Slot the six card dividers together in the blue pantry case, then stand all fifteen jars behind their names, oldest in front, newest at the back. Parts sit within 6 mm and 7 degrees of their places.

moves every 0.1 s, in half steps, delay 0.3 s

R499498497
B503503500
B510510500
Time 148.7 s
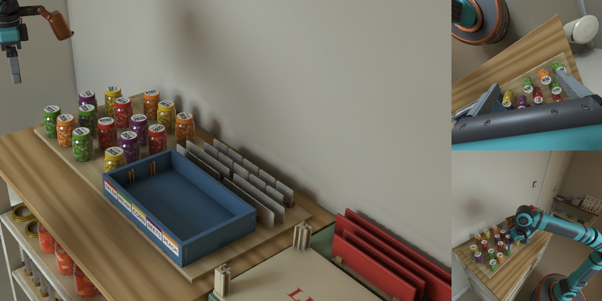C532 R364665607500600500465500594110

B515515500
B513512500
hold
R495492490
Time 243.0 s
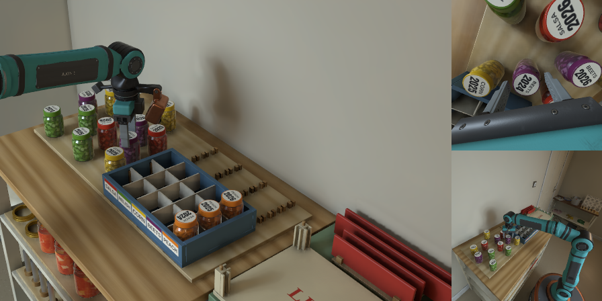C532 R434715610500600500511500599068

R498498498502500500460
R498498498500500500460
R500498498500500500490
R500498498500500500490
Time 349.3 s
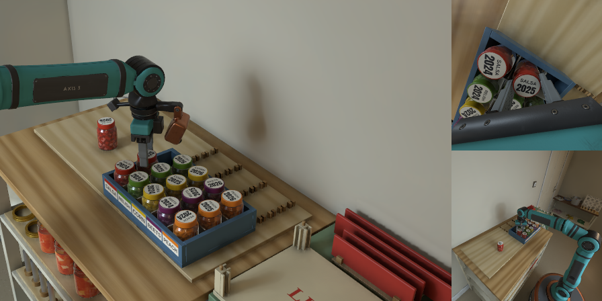C532 R450712578500600500512500599049

hold
hold
R498476498
R496452500
R491424509
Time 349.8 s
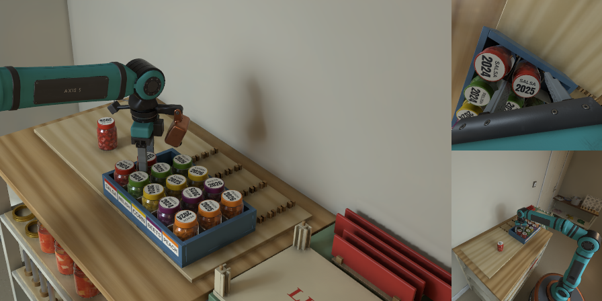C532 R450713578500600500512500599068

R481410524
R462420553
R443442581
R431466599
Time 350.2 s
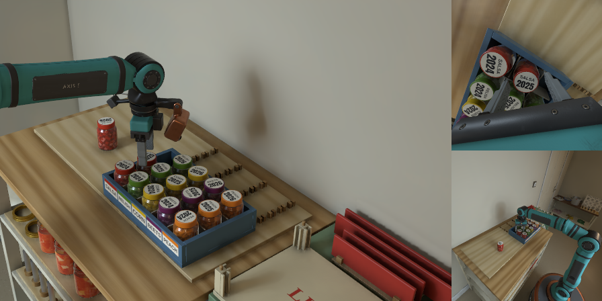C532 R449707579500600500512500599068

R426482607
R424490609
R422496610
R422504610
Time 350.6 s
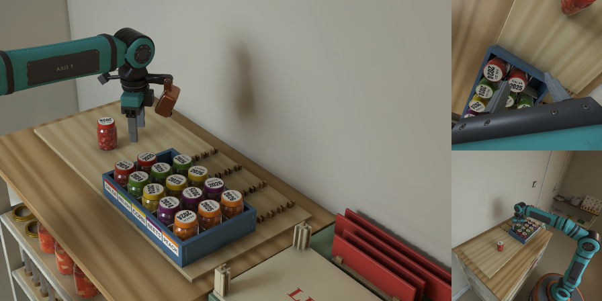C532 R442697590500600500511500599068

R424514607
R428528605
R431540599
R441544581
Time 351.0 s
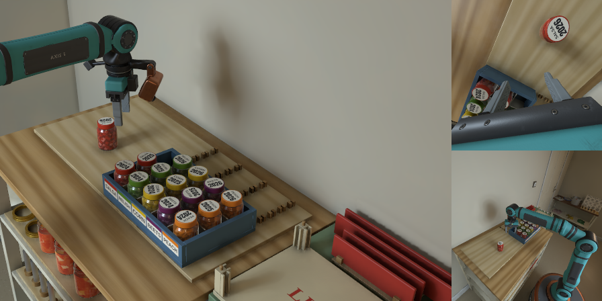C532 R430696608500600499511501599068

R455542562
R472528535
hold
hold
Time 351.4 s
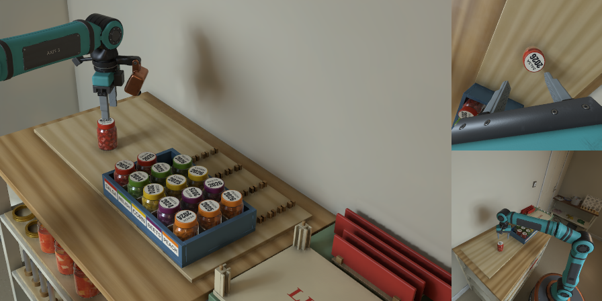C532 R419702625500600499511501599068

hold
R500498498
hold
hold
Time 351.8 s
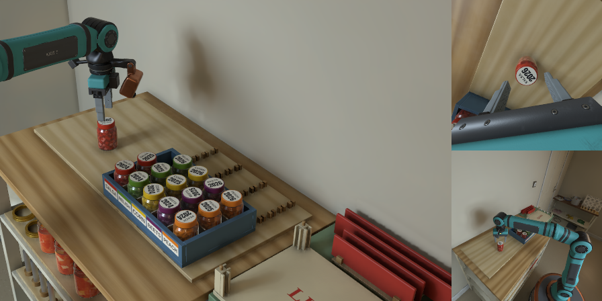C532 R415706629500600500511500599068

hold
R500496496
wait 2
R500512496
R500528496
R500542496
R498546498
R498540498
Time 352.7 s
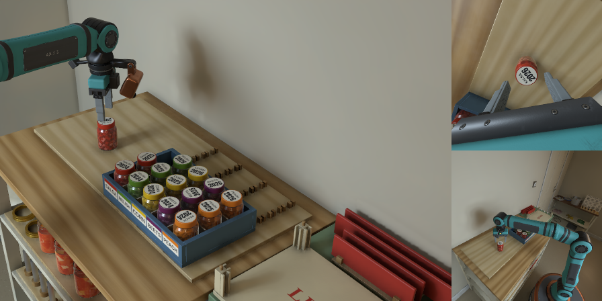C532 R415706629500600500512500599068

R498528498
hold
R500506496
hold
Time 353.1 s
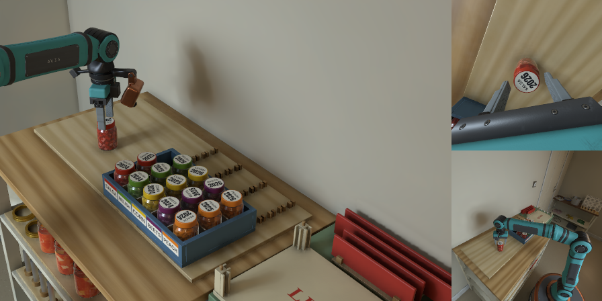C532 R415714629500600500512500599068

R500498498500500500460
R498496498500500500460
R498496498500500500460
R498498498502500500460
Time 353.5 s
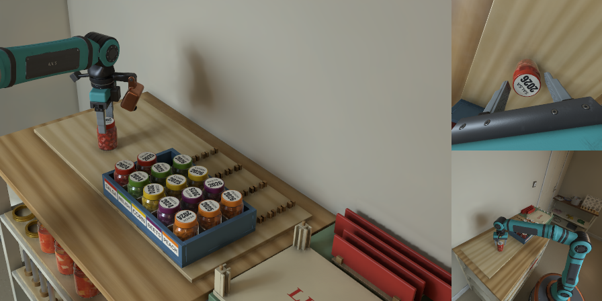C532 R415716629500600500512500599068

R498498498502500500490
R500498498500500500490
R500498498500500500490
hold
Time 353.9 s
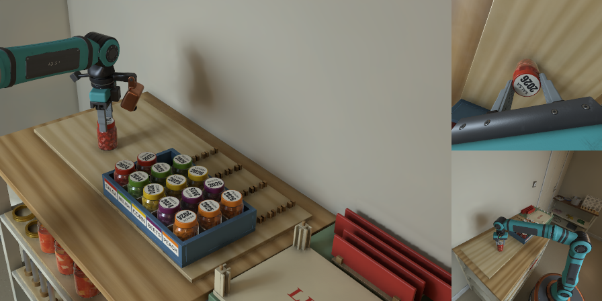C532 R415716629500600500512500599050

hold
hold
hold
R500476496
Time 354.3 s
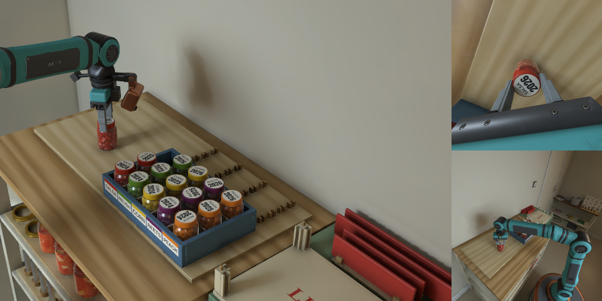C532 R415716629500600500511500599050

R502450496
R511416487
R525392475
R545388456
R564398442
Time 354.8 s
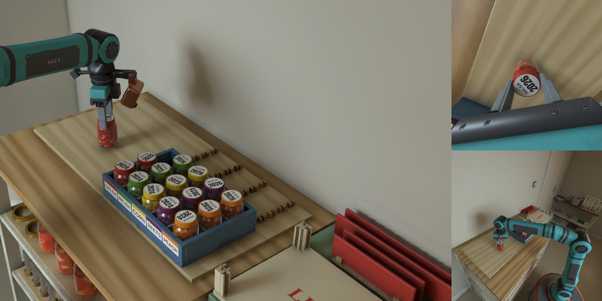C532 R416712629500600500512500599050

R578420429
R589438419
R597456412
R600470410
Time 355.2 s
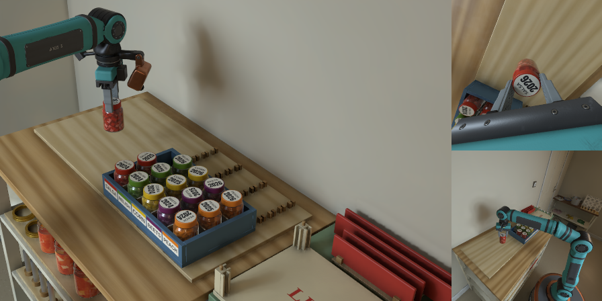C532 R423696622500600500511500599050

R602482410
R602490408
R604492407
R600494410
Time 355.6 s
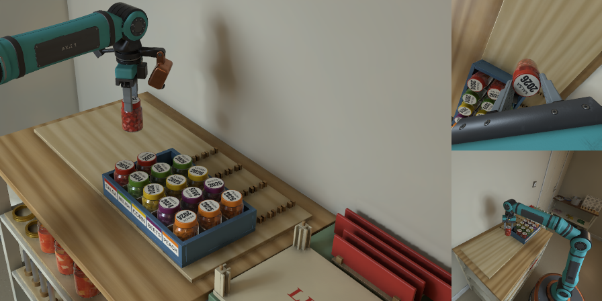C532 R439689609500600500511500599050

R588496421
R567498438
R542498461
R520496480
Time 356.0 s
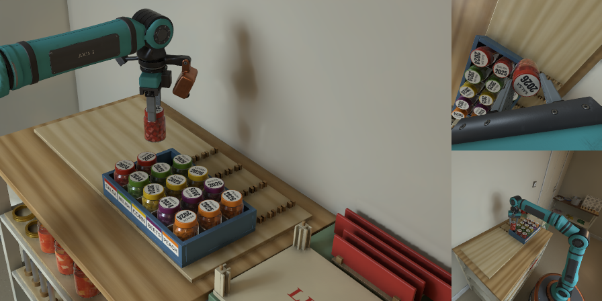C532 R456688595500600500511500599050

hold
hold
hold
R500516498
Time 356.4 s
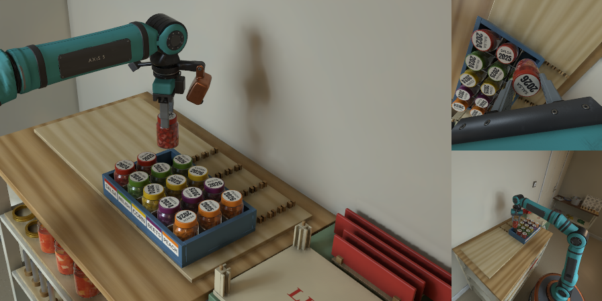C532 R463688588500600500512500599050

R500538498
R500562498
R498578496
R498582496
R498580496
